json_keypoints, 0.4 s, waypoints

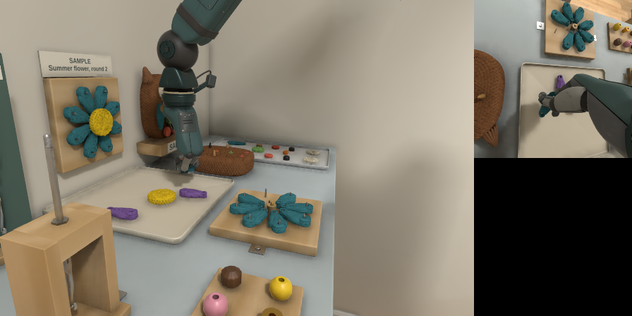R 636 154 56, 57 -21 -80, -75 28 -60, 0, tips 45 56 115, 21 42 63, 5 41 110. Base. Camera 154 565 259, 60 -75 -29, -78 -63 3
{"arm": {"points": [567.9, 179.0, 151.5, 643.5, 151.3, 62.0, 628.6, 156.9, 49.9], "thumb": [44.7, 56.3, 114.5], "index": [20.6, 41.8, 63.2], "middle": [5.2, 41.2, 110.1]}, "base": [0.0, 0.0, 0.000]}

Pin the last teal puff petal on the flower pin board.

{"arm": {"points": [567.6, 209.4, 151.8, 601.3, 136.3, 62.2, 594.6, 150.8, 50.1], "thumb": [41.4, 57.7, 114.7], "index": [20.9, 41.1, 63.9], "middle": [5.2, 40.1, 109.1]}}
